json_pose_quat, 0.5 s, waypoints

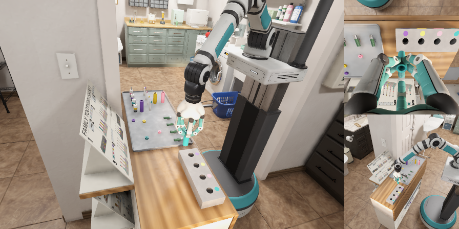R 604 303 160, 0 0 -100, 85 52 0, 17, tips 0 -16 146, 16 -5 146, 10 14 146, -10 14 147, -16 -5 146. Base. Camera 933 850 632, -36 -77 -53, -93 37 9
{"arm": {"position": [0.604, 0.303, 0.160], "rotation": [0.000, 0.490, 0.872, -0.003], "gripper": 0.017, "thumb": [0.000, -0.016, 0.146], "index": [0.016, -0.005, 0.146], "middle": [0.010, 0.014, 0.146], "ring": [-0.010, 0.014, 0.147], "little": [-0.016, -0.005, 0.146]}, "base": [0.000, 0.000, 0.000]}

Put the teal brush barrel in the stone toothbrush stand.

{"arm": {"position": [0.591, 0.491, 0.152], "rotation": [-0.001, 0.489, 0.872, -0.001], "gripper": 0.002, "thumb": [0.000, -0.001, 0.137], "index": [-0.004, 0.003, 0.133], "middle": [-0.002, -0.005, 0.132], "ring": [0.002, -0.007, 0.132], "little": [0.004, 0.005, 0.132]}}
